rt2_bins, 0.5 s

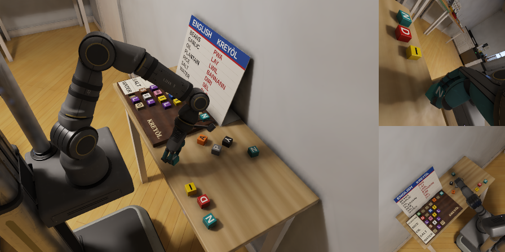R 324 -97 53, -7 15 -99, -90 -43 0, 26, tips 13 20 105, 18 58 106, 3 58 105. Base. Camera 102 -632 755, 34 64 -69, 88 -47 0

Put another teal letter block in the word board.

0 128 128 133 128 128 130 220 128 128 128 128 128 128 128 128 128 128 128 128
